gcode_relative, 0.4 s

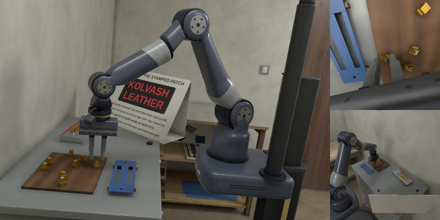R 532 196 1004, 1 0 -100, 99 16 1, 21. Base. Camera 377 1059 1379, -5 -97 -23, -99 2 11

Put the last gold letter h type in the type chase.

G91 G1 X-1.0 Y-1.0 Z-14.7 A0.0 B0.1 C0.5 S18.0
